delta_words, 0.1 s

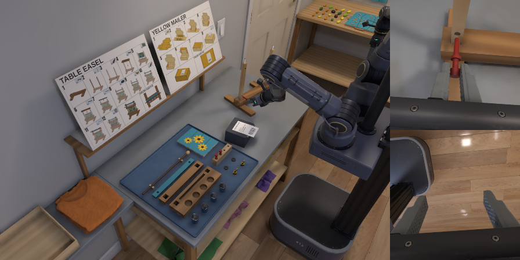R 961 877 1536, 0 100 0, 62 0 78, 76. L 303 1075 1375, -47 67 58, 77 0 63, 13. Base. Camera 1159, 0 69 73, 100 0 0

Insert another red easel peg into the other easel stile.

R right 0 L left 7 away 8 tipnear 1 tipright 1 close 2 B500500500
